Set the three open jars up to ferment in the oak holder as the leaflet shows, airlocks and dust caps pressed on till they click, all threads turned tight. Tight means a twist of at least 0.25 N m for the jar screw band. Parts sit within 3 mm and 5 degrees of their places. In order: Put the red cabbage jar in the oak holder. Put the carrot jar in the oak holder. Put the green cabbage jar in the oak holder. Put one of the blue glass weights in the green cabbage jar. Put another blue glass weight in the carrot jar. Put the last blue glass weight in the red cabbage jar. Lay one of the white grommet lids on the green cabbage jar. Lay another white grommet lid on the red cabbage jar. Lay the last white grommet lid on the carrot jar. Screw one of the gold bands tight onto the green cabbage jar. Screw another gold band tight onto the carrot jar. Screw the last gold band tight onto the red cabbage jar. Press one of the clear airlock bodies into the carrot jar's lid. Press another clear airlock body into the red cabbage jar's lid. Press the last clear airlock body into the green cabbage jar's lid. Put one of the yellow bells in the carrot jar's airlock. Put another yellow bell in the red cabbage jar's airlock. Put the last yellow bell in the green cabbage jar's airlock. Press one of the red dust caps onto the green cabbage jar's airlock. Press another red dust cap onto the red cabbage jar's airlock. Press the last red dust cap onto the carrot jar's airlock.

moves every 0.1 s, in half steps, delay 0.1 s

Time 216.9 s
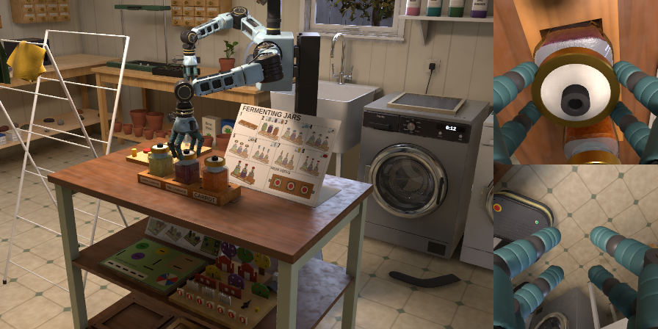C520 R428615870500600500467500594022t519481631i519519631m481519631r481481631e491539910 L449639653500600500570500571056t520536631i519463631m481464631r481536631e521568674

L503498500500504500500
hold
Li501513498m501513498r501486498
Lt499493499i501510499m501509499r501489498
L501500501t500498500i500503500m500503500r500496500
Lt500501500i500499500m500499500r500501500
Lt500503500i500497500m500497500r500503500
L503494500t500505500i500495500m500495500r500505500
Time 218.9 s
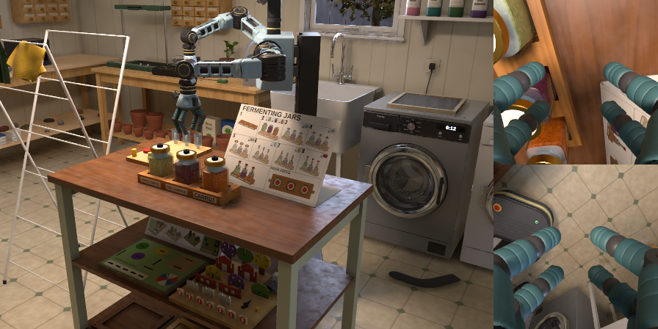C520 R428615870500600500467500594022t519481631i519519631m481519631r481481631e491539910 L448626686500600499571501570042t519528631i519470631m481471631r481529631e524567674

L502516636t500499500i500502500m500502500r500498500
L500518637t500494499i500507499m500507499r500493499
L499520636t500498500i500502500m500502500r500499500
L500522634t500497500i500505499m500505499r500495499
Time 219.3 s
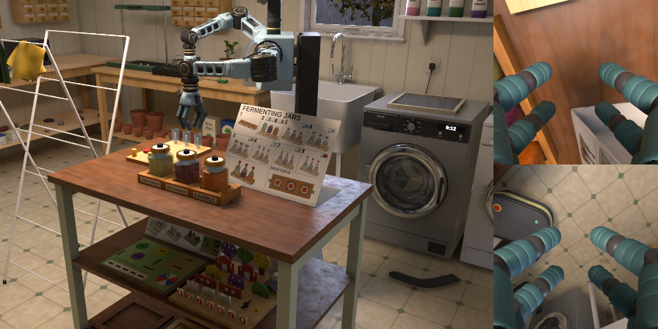C520 R428615870500600500467500594022t519481631i519519631m481519631r481481631e491539910 L448629710500600499571501570033t519524631i519475631m481476631r481524631e517568674

L500522634t500501500i500500501m500499500r500501500
L502522633i500499500e401512528
L500524632m500498501e396512537
L500524629t500500501e394512549
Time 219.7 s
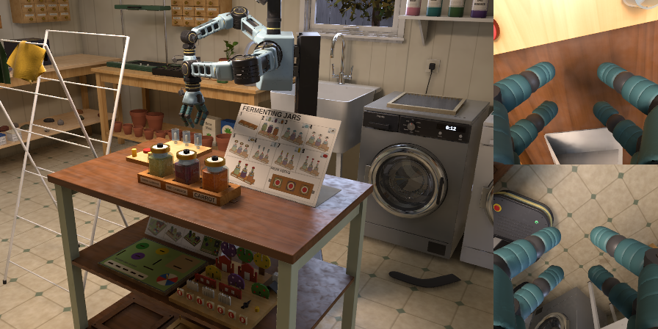C520 R428615870500600500467500594022t519481631i519519631m481519631r481481631e491539910 L447633733500600499571500570033t519524630i519476631m481476630r481524631e501570677

L500526620e402516552
L502524605e416516552
L502522576
L502518548
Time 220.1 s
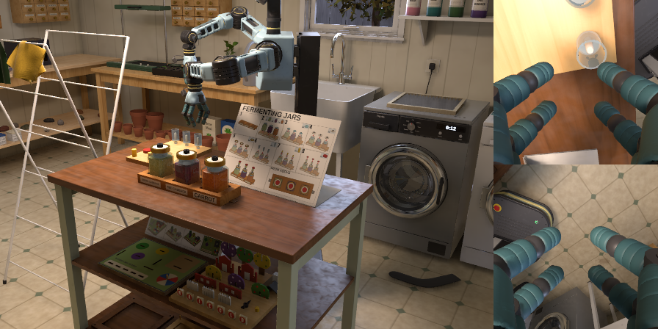C520 R428615871500600500467500594022t519481631i519519631m481519631r481481631e491539910 L447637754500600499571500570033t519524631i519475631m481475631r481524631e484573686

L503512523
hold
hold
L501500501
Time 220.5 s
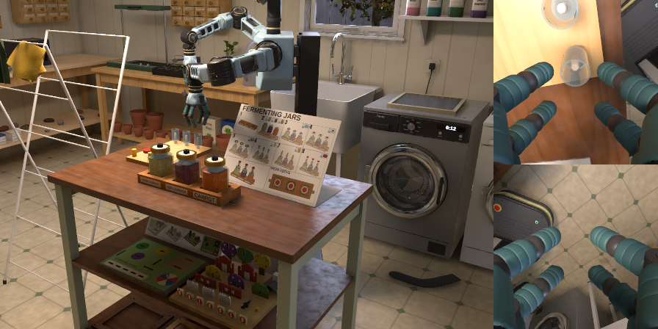C520 R428615871500600500467500594022t519481631i519519631m481519631r481481631e491539910 L447639758500600499571500570033t519524631i519475631m481475631r481524631e479574690

hold
hold
L503510497
L503522494
L504542493
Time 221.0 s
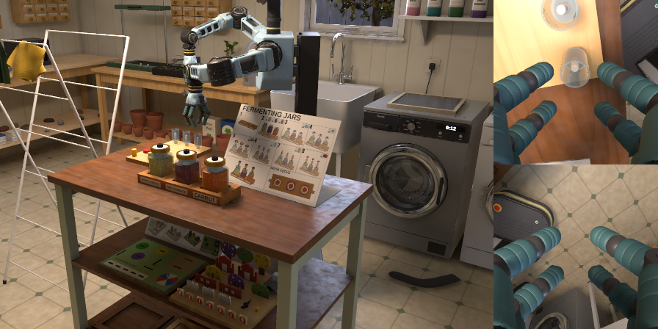C520 R428615871500600500467500594022t519481631i519519631m481519631r481481631e491539910 L447640758500600500571500570033t519524631i519475631m481475631r481524631e479574690

L503556494501500501500
L504564496
L503560497t500493500i500505501m500506500r500495501
L501546499t500488500i500511501m500512500r500489501
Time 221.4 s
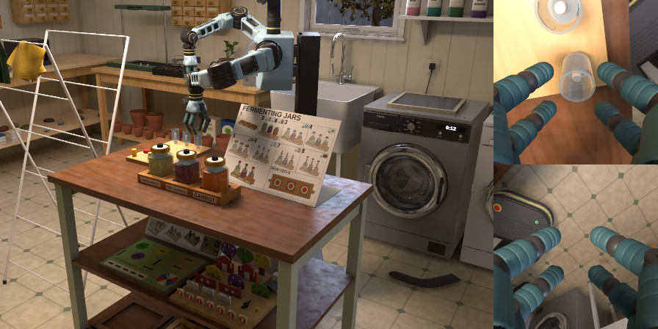C520 R428615871500600500467500594022t519481631i519519631m481519631r481481631e491539910 L447649757500600500571500570033t519524631i519475631m481475631r481524631e479578690

L503534500t500494500i500512500r500489500
Lt500494500i500506500m500506500r500494500
Lt500496499i500504499m500503499r500497499
L501502499t500492497i500508496m500508496r500492496
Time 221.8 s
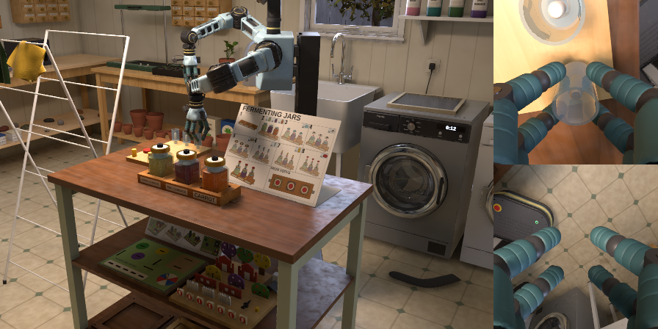C520 R428615871500600500467500594022t519481631i519519631m481519631r481481631e491539910 L447656757500600500572500570014t519515632i519485632m481485631r481515631e479580691

Lt500491497i500512495m500512495r500487495
Lt500494497i500509496m500509496r500491496
Li500509497m500509497
Lr500492497
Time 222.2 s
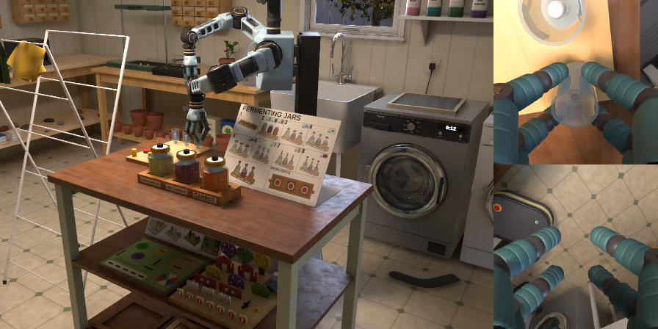C520 R428615871500600500467500594022t519481631i519519631m481519631r481481631e491539910 L447656757500600500572500570009t519512631i519487630m481487630r481513630e479580690

Lt499495498i500510496m500510496r500491496
Lt499493498i500512495m500512495r500489496
Lr500488496
Li500512495r500488495
hold
Li500511496m500511496r500489496
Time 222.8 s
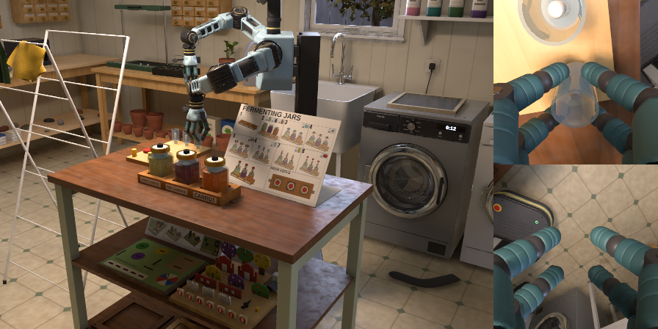C520 R428615871500600500467500594022t519481631i519519631m481519631r481481631e491539910 L447656757500600500572500570008t519512630i519487630m481487630r481513630e479580690

Lt499494497i500510496m500510496r500490496
L501494499t499495498r500491497
L501482499i500509497m500509497
L501466496i500509496m500510496
L503454492t500494498i500510496r500490496
L509448472500496500500
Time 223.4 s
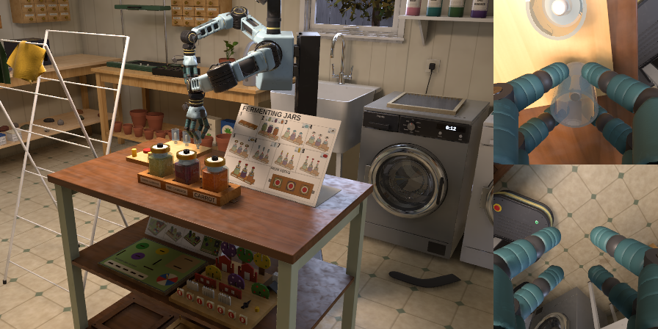C520 R428615871500600500467500594022t519481631i519519631m481519631r481481631e491539910 L447653757500600501571500570009t519512630i519487630m481487630r481513630e480579690

L517446441500490500500t500493497i500511495m500512495r500489495
L525446414500478500500t499492497i500513495m500513495r500487495
L529448393499468499500i500514494m500514494r500486494
L532452384499460499500t499491497
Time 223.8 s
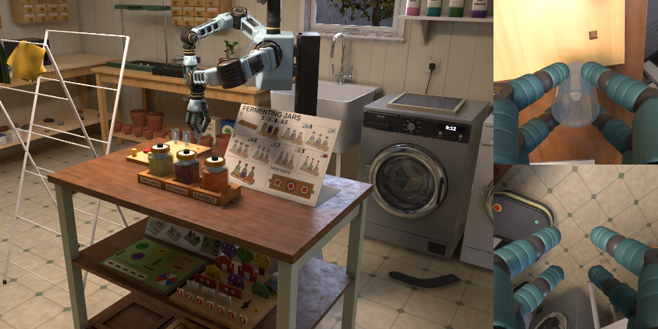C520 R428615871500600500467500594022t519481631i519519631m481519631r481481631e491539910 L450643746499600501565500576008t519511630i519487630m481488630r481513630e489575683

L532454381499454499500
L531456380497450500500m500513494
L532460379496446499500t499492497i500512495m500512495r500487495
L532462379496442499500t499493497i500511495m500511495r500489495e609484491
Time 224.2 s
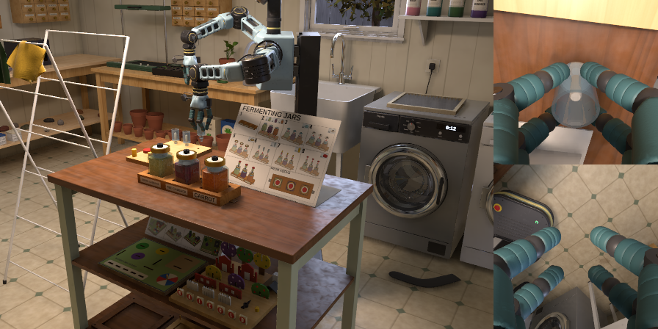C520 R428615870500600500467500594022t519481631i519519631m481519631r481481631e491539910 L455635725499600500542500591007t519511630i519488630m481488630r481513630e510569675

L533462377499438499500t499494497i500510496m500510496r500489496e603490499
L532462376497438500500r500490496e593498506
L532462376497436500500
L533466377497436500500t499493497i500511495m500511495r500488495
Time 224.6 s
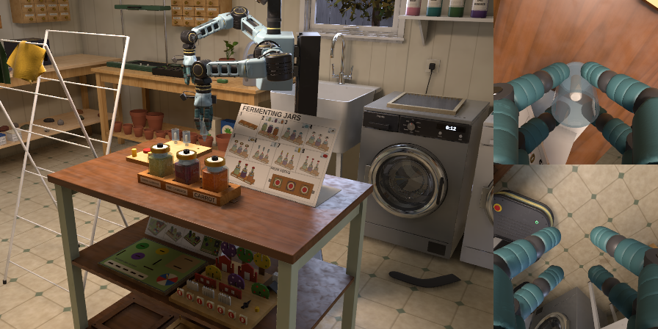C520 R428615870500600500467500594022t519481631i519519631m481519631r481481631e491539910 L461628703499600499506501600008t519511630i519487630m481487630r481513630e530567675

L533466377497436500500t499492496i500513494m500513494r500487494
L533466377497438500500t499491496i500514494m500514494r500486494e547500513
L532466376497442500500r500485494e537500512
L532466376497444500500t499490496i500516493m500516493r500484493e525500509
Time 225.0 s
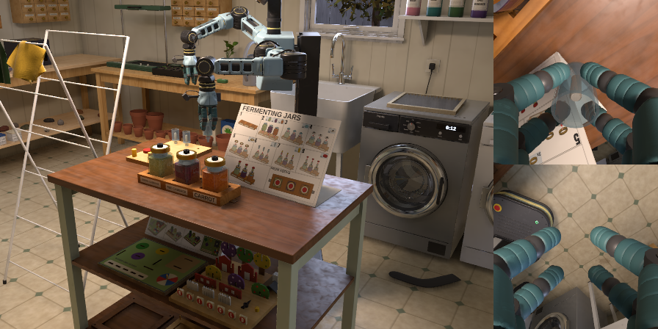C520 R428615870500600500467500594022t519481631i519519631m481519631r481481631e491539910 L466622681499600499468501595007t519511630i519488630m481488630r481513630e542566677

L534468374497448500500e517500506
L534472374497452500500e508502503
L534474374497456500500
L532480381496466501500
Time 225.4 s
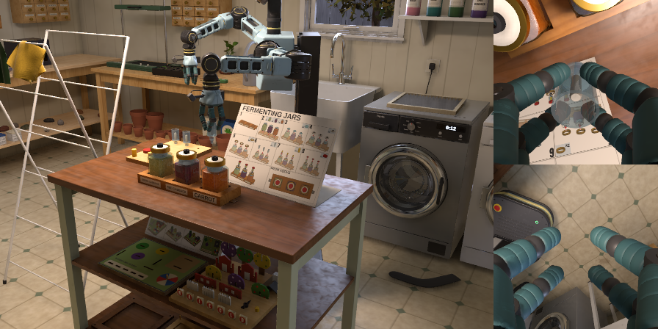C520 R428615870500600500467500594022t519481631i519519631m481519631r481481631e491539910 L472617659500600499441501581007t519511630i519488630m481488630r481512630e546567679

L531488391496478499500
L525498414496488499500
L516508442497494500500
L510510470t499491496i500514493m500515493r500485493
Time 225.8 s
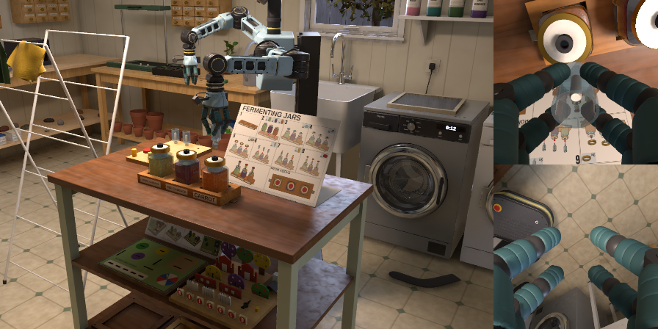C520 R428615870500600500467500594022t519481631i519519631m481519631r481481631e490539910 L476615641500600498431501572007t519511630i519488630m481488630r481512630e544566678

L506506489
L503502497497500500500t499494498i500509496m500510496r500490496
hold
Li500510496
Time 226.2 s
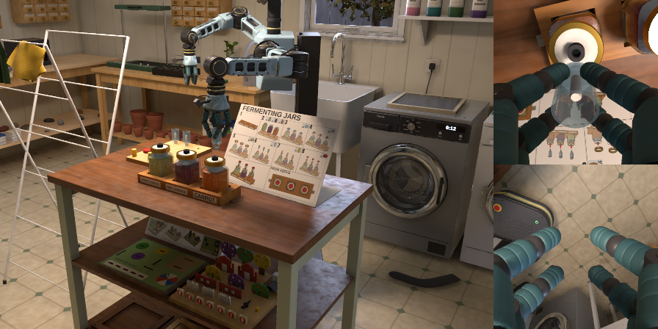C520 R428615870500600500467500594022t519481631i519519631m481519631r481481631e491539910 L477617638500600497430502572007t519511630i519487630m481488630r481513630e544565678

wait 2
L503496503
hold
L503496506
hold
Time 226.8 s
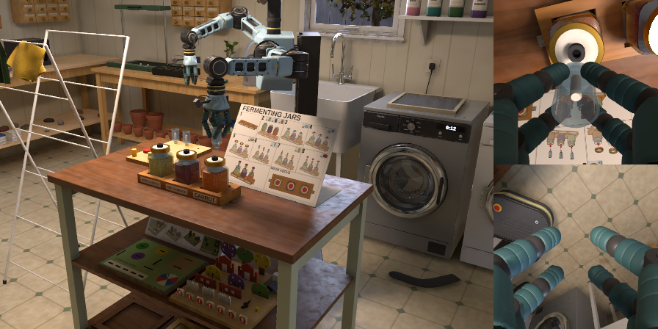C520 R428615870500600500467500594022t519481631i519519631m481519631r481481631e490539910 L477617638500600497430502572008t519511630i519487630m481488630r481513630e544565678

hold
hold
L496502493503500500500
L490506487
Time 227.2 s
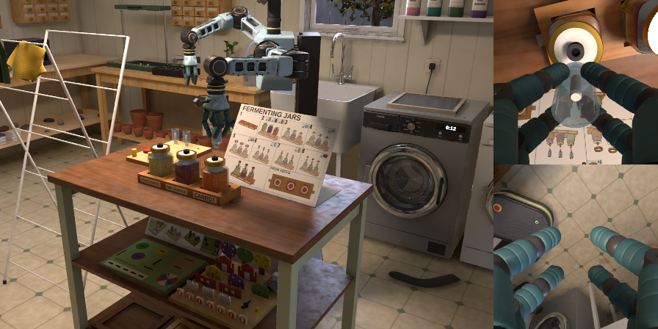C520 R428615870500600500467500594022t519481631i519519631m481519631r481481631e490539910 L477617639500600497430502572008t519511630i519487630m481488630r481513630e544565678

L490516487503500500500
L494522494e486510494
L499520499
L501514501500500500500
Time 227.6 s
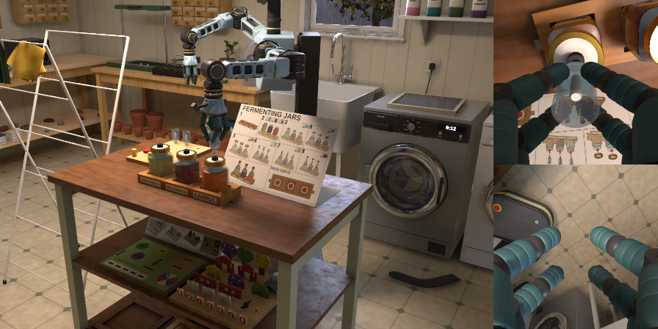C520 R428615870500600500467500594022t519481631i519519631m481519631r481481631e490539910 L475620636500600499430501572008t519511630i519487630m481488630r481513630e541566677

L503508503
L503506503
hold
hold
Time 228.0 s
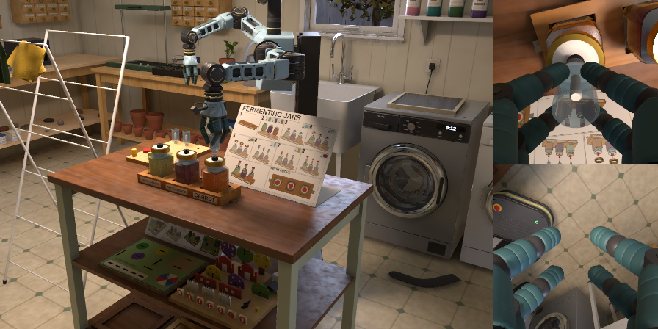C520 R428615870500600500467500594022t519481631i519519631m481519631r481481631e491539910 L475622636500600499430501572008t519511630i519487630m481488630r481513630e541567677

hold
L501502501t499492497i500512495m500512495r500487495
L501508501t499486493i500521489m500521489r500479489
L501512501t499484492i500525487m500525486r500475486
L503514503t499484492m500525486r500475486
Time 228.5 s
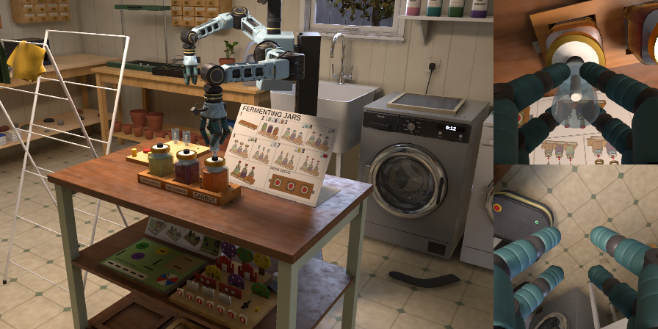C520 R428615870500600500467500594022t519481631i519519631m481519631r481481631e491539910 L475623636501600499430501572005t519510629i519488629m481488630r481512630e540567677

L503514503i500524487
L503514503
L501518501t499483491i500527484m500528484r500472484
L503522500t499481489i500530481m500531480r500469480
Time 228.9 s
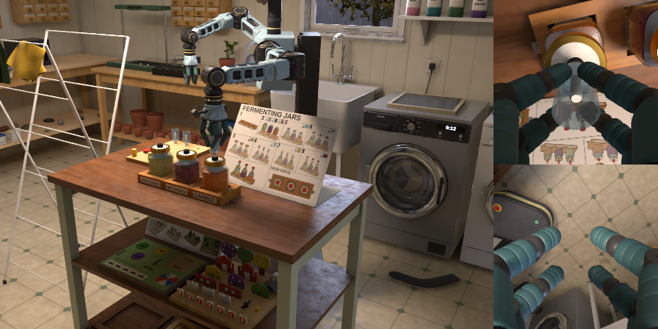C520 R428615871500600500467500594022t519481631i519519631m481519631r481481631e490539910 L475624637500600499430501571003t520509629i519490629m481489629r481511630e540567677

Lt498479488i500532478m500533477r500466477
L501516499t498481489i500532479m500533478
L500508500m500532479
L500498500r500467478
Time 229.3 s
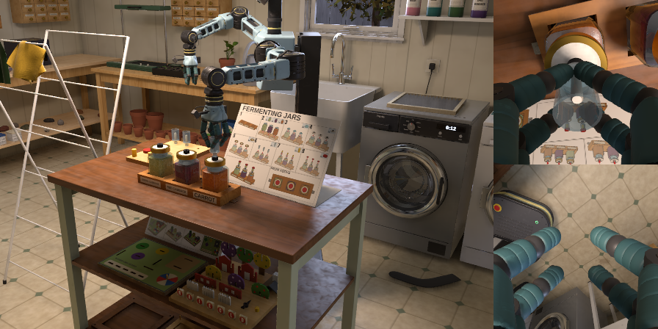C520 R428615871500600500467500594022t519481631i519519631m481519631r481481631e490539910 L475625637500600498430501572000t521506628i519491628m481491628r481511629e540567677

L500492500
L501488501
L501488501
hold
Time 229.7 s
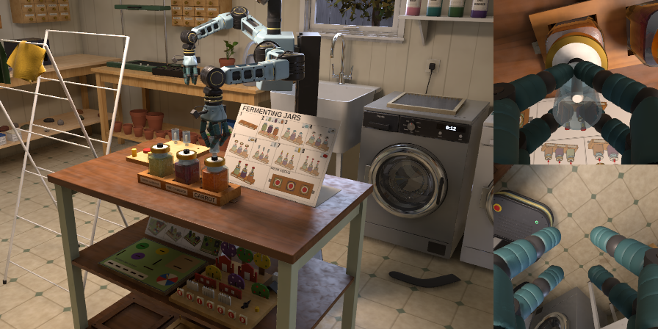C520 R428615870500600500467500594022t519481631i519519631m481519631r481481631e490539910 L475624636501600499430501572000t521506628i519491629m481491629r481511629e540567677

hold
hold
hold
hold
L503498503
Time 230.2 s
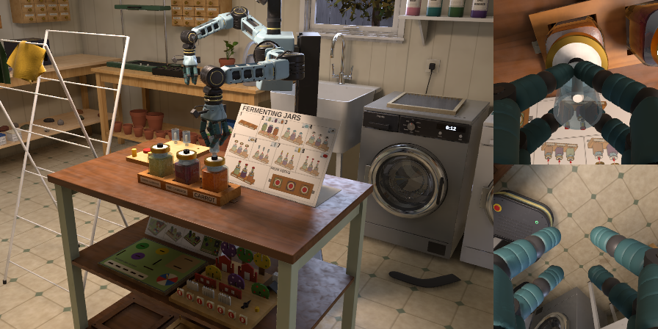C520 R428615870500600500467500594022t519481631i519519631m481519631r481481631e491539910 L475624636501600499430501572000t521506628i519491629m481491629r481511630e540566677

L503502503t498487493i500524485m500524485r500473484
Lt498503500i500505497m500505497r500493496
L503494503t498517503i500486502m500486502r500512501
L500484503t498520503i500482502m500482502r500515501
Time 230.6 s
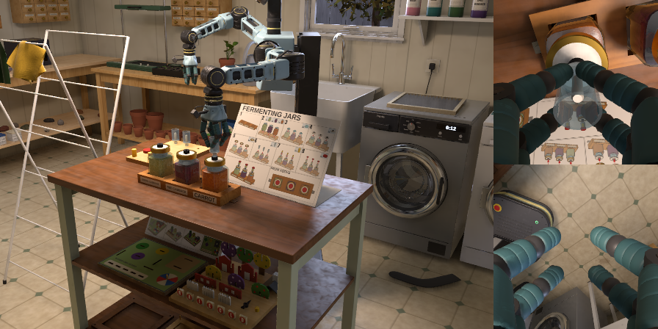C520 R428615870500600500467500594022t519481631i519519631m481519631r481481631e491539910 L475624636501600499430501571003t521509628i519489629m481489629r481513630e540566677

L500468503t498521502i500480502m500481502r500516501
L503448503t499510501i500488501m500490501r500510501
L503434503t500499500i500499500m500499500r500501500e496498499
L500436511i500504500m500503500r500497500e496502499
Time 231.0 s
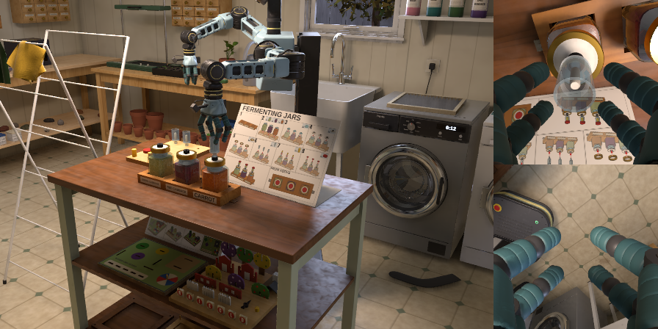C520 R428615870500600500467500594022t519481631i519519631m481519631r481481631e490539910 L475618636500600499430501572042t519529631i519471631m481472631r481528631e541566677

L493448527t500496500
L484468558500506500500
L474486587500510500500
L467500611501516499500
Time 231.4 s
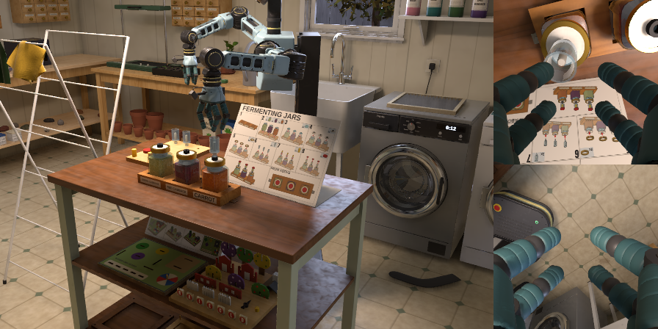C520 R428615870500600500467500594022t519481631i519519631m481519631r481481631e490539910 L473610642500600498431501573033t519525631i519475631m481475631r481525631e541566677

L464510623501522499500e499506499
L464516626503526500500
L462520624503528500500
L464524623503532500500
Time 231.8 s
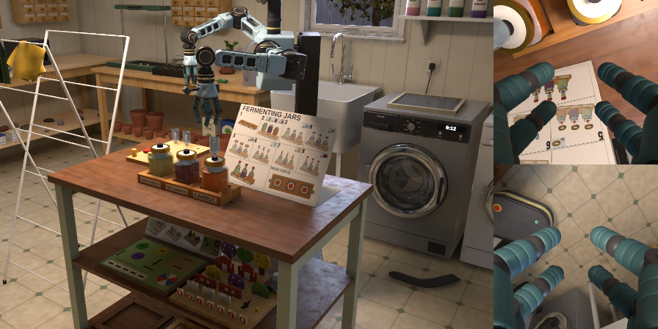C520 R428615870500600500467500594022t519481631i519519631m481519631r481481631e490539910 L466612663500600498442502581033t519525631i519476631m481475631r481525631e541566677

L462526624503534500500
L464528626503536500500
L464530626503536500500e444508488
L464530626503538500500
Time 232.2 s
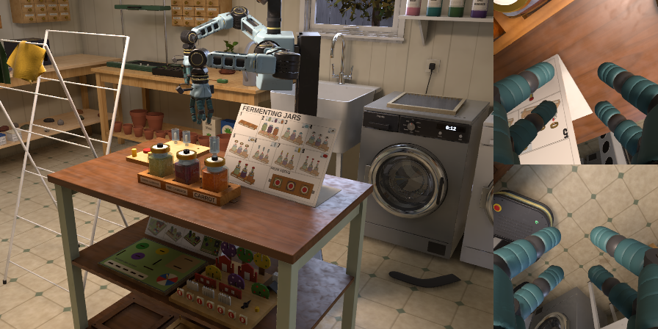C520 R428615870500600500467500594022t519481631i519519631m481519631r481481631e490539910 L459617685501600498460502591033t519525631i519476631m481475631r481525631e536566676

L464530623503538500500
L464530623503538500500
L464532623504538501500
L464532623504538501500
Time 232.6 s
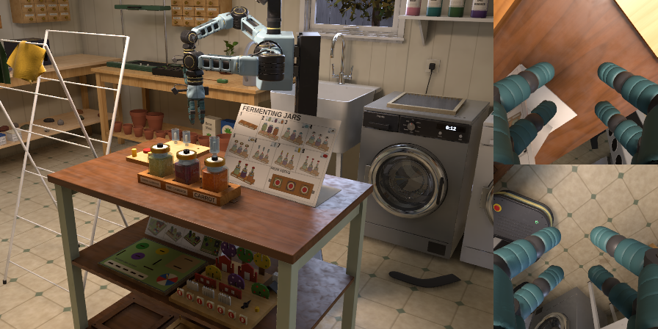C520 R428615870500600500467500594022t519481631i519519631m481519631r481481631e491539910 L452622706501600498482502598033t519525631i519476631m481475631r481525631e523567674

L465534624503538500500
L464534623503536500500
L464534623503534500500
L464534623503532503500e387516544
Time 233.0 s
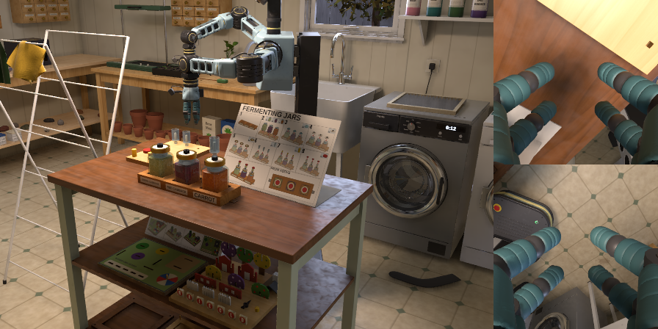C520 R428615870500600500467500594022t519481631i519519631m481519631r481481631e491539910 L445628728501600499504501600033t519525631i519476631m481475631r481525631e505569676

L464534623501530501500
L465534621501526501500
L465534619501522501500
L471530604503514503500
